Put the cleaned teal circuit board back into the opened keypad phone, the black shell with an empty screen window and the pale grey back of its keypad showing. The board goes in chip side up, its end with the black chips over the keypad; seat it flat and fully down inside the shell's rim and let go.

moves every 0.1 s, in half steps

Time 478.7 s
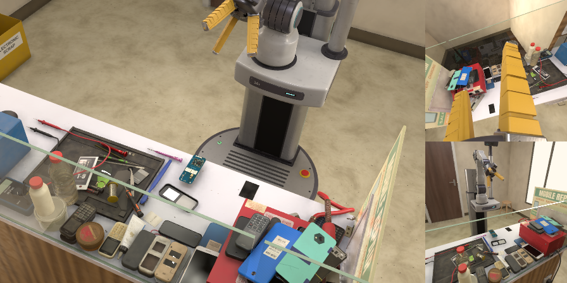C547 R515657468461550423411500545101e567604570

R498500499
R496512499517500493500
R494528500543498482494
R491548501544496487500
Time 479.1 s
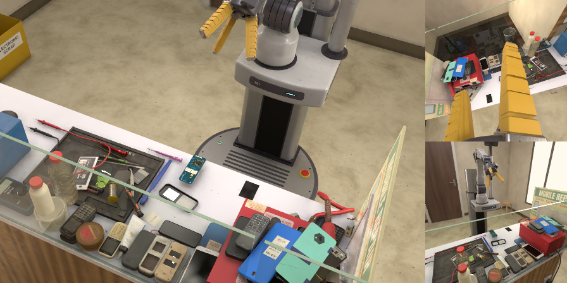C547 R514661468466567434410498544099e565603566

R487570502525492500490
R482588503512490510500
R480602504508488513495
R478608504508488515500
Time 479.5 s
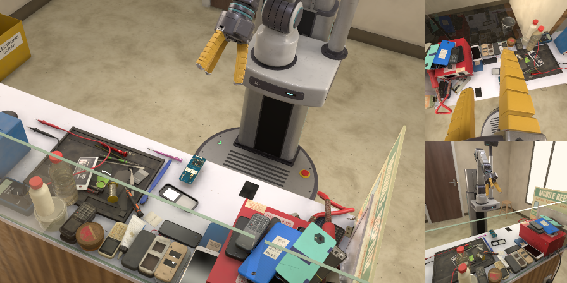C547 R511681468466571439408487536087e560603557

R478610504510486516495
R478610504513486512500
R478610504520486508495
R480610504524486505500
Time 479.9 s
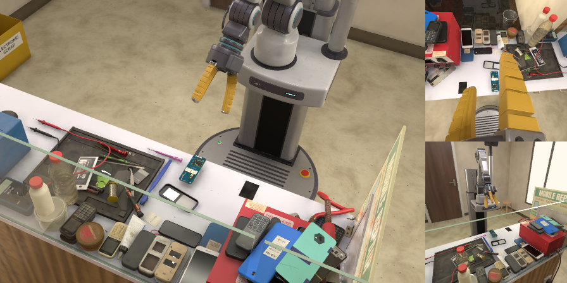C547 R507705469466575444406475524079e550606541

R478612504526486504496
R479612502527484502500
R478612497525482501500
R480604492520482504500
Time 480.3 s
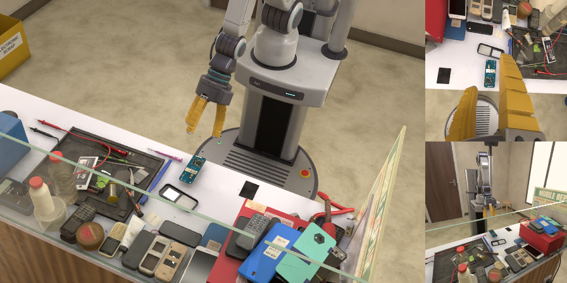C547 R503730469471584455405471507076e537616522

R479594485515482505500
R484574484511486504500
R488552486508490502500
R492528491503494503500
